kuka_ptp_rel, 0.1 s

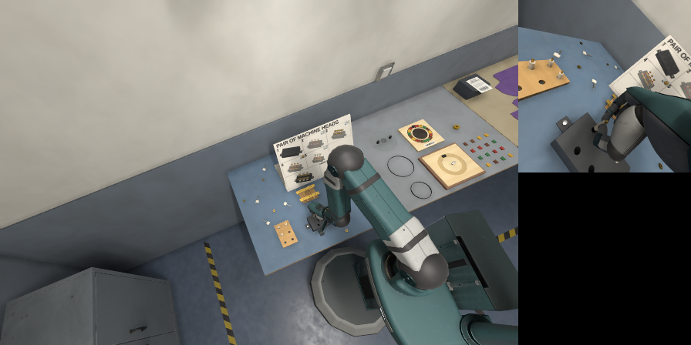R joints 63 61 135 -53 0, 241 -319 56, 0 0 -100, 45 -89 0, 0, tips 18 35 106, 19 55 108, 7 45 63. Torso joints 878. Base. Camera 409 46 1205, 6 -50 -87, -98 12 -13

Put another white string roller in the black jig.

PTP_REL {A1 -0.01, A2 0.18, A3 -0.29, A4 0.10, A5 0.01}
GRIP(0.0)
